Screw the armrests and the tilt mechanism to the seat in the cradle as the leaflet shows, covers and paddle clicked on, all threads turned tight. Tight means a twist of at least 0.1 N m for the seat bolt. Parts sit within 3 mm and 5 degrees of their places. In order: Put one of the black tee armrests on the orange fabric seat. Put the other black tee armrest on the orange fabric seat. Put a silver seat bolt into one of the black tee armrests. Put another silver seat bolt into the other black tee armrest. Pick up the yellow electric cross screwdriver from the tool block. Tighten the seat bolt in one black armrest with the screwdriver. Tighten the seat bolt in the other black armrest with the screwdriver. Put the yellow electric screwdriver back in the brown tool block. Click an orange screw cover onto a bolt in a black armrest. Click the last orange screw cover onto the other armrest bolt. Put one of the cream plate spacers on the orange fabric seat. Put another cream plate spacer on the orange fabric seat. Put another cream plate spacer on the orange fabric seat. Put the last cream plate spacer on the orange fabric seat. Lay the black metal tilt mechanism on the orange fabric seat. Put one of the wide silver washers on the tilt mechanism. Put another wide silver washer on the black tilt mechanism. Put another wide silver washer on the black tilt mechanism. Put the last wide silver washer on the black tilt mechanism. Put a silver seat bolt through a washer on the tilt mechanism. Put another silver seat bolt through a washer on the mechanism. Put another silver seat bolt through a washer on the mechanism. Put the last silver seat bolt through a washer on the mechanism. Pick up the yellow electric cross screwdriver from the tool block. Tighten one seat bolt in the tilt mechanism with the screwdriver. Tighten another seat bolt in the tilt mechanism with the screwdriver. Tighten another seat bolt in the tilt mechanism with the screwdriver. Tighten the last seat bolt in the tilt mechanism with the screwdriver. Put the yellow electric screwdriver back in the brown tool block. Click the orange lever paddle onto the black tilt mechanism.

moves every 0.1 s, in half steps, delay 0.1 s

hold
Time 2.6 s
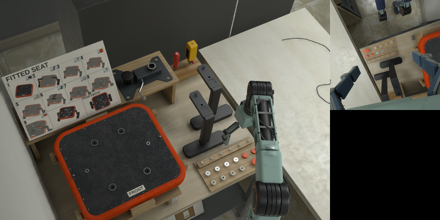C557 R585852448500600500409500459138e582781360

B502499501
B505497502
B506496502
hold
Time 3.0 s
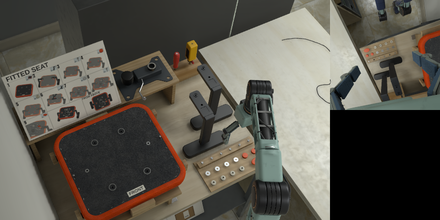C557 R585852449500600500409500459138e582781361

hold
B500500500
B502499501
B503498502
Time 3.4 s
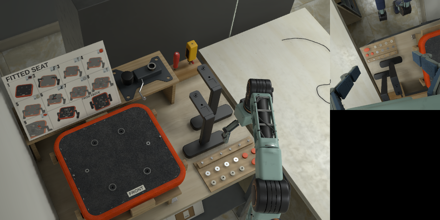C557 R585852450500600500409500459138e582781363

B504498502
B504497501
B505497502
B506497502
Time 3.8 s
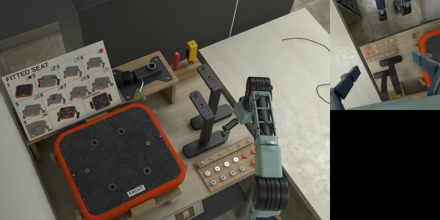C557 R584852452500600500409500458138e583781364

B507496503
B507495503
B507495503
B507496503
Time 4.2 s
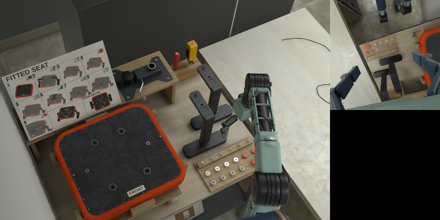C557 R584852456500600500409500458138e583781368

B508495503
B509495503
B509495503
B509495504
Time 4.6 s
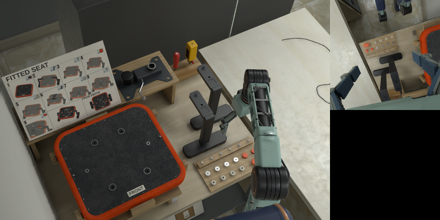C557 R583852460500600500410500457138e583781372

B509494504
B509494503
B509494503
B509495504
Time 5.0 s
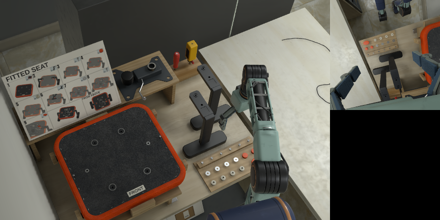C557 R583852464500600500410500456138e583781376

B509495504
B508495503
B508495503
B508495503
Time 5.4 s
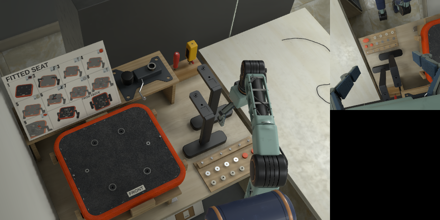C557 R582852469500600500411500455138e583781381

B508495503
B507496503
B506496503
B505496502
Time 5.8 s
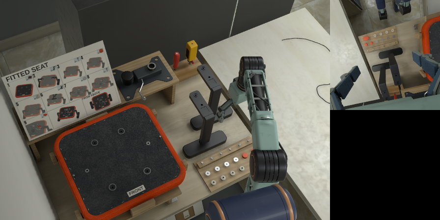C557 R581852473500600500411500454138e584781385

B505497502
B505497502
B504498502
B503498501
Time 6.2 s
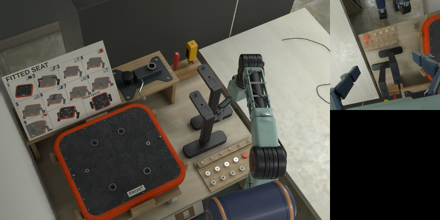C557 R581852475500600500411500453138e584781387

B502499501
hold
hold
hold
hold
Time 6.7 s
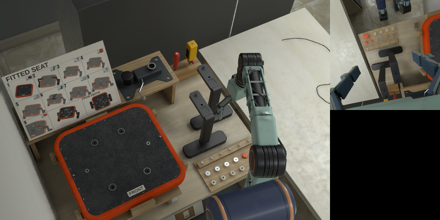C557 R580852476500600500412500453138e584781388

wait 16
R500494500
R500482500e500482500
R500466500e500464500
R500454500e500456500
